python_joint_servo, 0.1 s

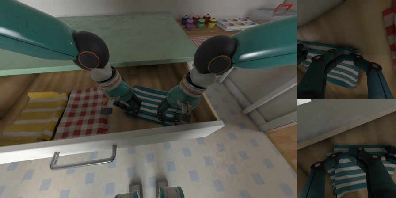R joints 56 46 -82 104 66 -57 -2, 327 -94 699, -7 25 -97, 29 93 22, 14, tips 0 -18 147, 12 14 146, -12 14 147. L joints 74 34 -100 92 76 -47 -34, 378 42 697, -3 -21 -98, 35 91 -21, 12, tips 0 15 145, 12 -14 146, -12 -14 146. Torso joints 487. Base. Head -6 54. Camera 180 -7 1034, 58 -6 -81, -10 -100 0
right.servo_j([0.978, 0.798, -1.437, 1.819, 1.154, -1.003, -0.041])
right.gripper.move(0.014)
right.move_thumb(0.000, -0.018, 0.147)
right.move_index(0.012, 0.014, 0.146)
right.move_middle(-0.012, 0.014, 0.147)
left.servo_j([1.294, 0.602, -1.744, 1.600, 1.323, -0.812, -0.596])
left.gripper.move(0.012)
left.move_thumb(0.000, 0.015, 0.145)
left.move_index(0.012, -0.014, 0.146)
left.move_middle(-0.012, -0.014, 0.146)
torso.move(0.487)
base.move(0.000, 0.000, 0.000)
head.move(-0.099, 0.949)

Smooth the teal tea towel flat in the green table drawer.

right.servo_j([0.987, 0.808, -1.430, 1.835, 1.161, -1.013, -0.036])
right.move_thumb(0.000, -0.016, 0.146)
right.move_middle(-0.012, 0.015, 0.147)
left.servo_j([1.291, 0.602, -1.744, 1.598, 1.323, -0.808, -0.600])
left.gripper.move(0.019)
left.move_thumb(0.000, 0.022, 0.148)
left.move_index(0.012, -0.014, 0.147)
left.move_middle(-0.012, -0.014, 0.147)
head.move(-0.097, 0.948)
